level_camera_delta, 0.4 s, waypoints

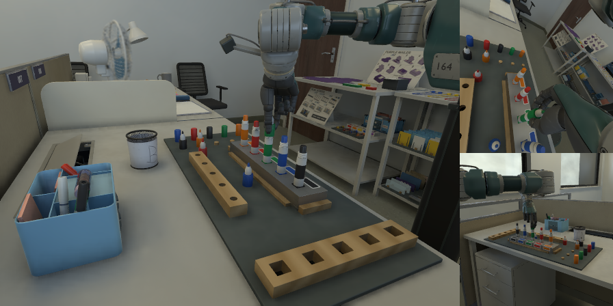R 96 170 617, -4 100 -4, 29 5 95, 16, tips 13 34 125, 22 64 124, 3 65 123, -10 40 66, -21 39 59. Base. Camera 304, 1 36 93, 100 -3 0

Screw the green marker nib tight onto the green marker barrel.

R500502504498608499485t501515496i500495498m501492497r500500499l500500500 B500500500
